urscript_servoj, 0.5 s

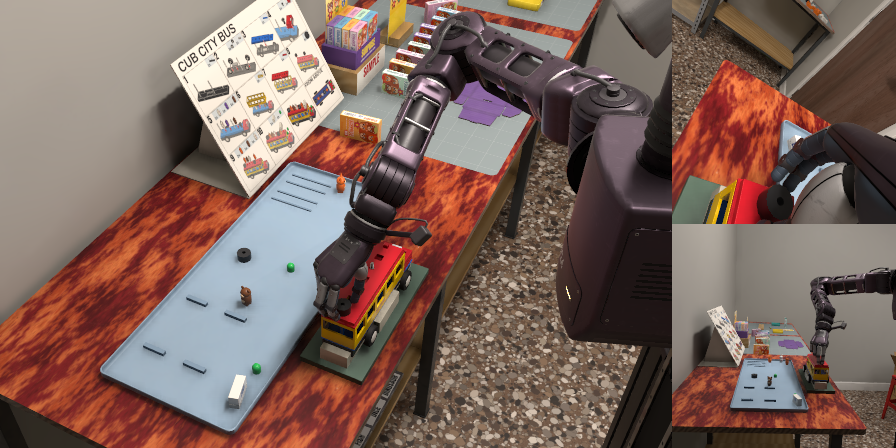R joints 82 61 -113 127 44 -37 38, 397 -126 121, 0 -1 -100, 67 74 -1, 31, tips 13 17 104, 20 61 105, 5 61 106, -9 34 55, -18 32 50. Torso joints 709. Base. Camera 332 675 987, 7 -75 -66, -100 -10 0
servoj([1.4326, 1.0666, -1.9782, 2.2179, 0.7744, -0.6499, 0.6594])
rq_move(156)
set_thumb([0.013, 0.017, 0.104])
set_index([0.020, 0.061, 0.105])
set_middle([0.005, 0.061, 0.106])
set_ring([-0.009, 0.034, 0.055])
set_little([-0.018, 0.032, 0.050])
set_torso([0.709])
set_base([0.000, 0.000, 0.0000])

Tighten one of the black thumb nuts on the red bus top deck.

servoj([1.5951, 0.9995, -2.1367, 2.0326, 1.6264, -0.4765, -0.4695])
set_index([0.020, 0.062, 0.105])
set_base([0.000, 0.000, -0.0002])
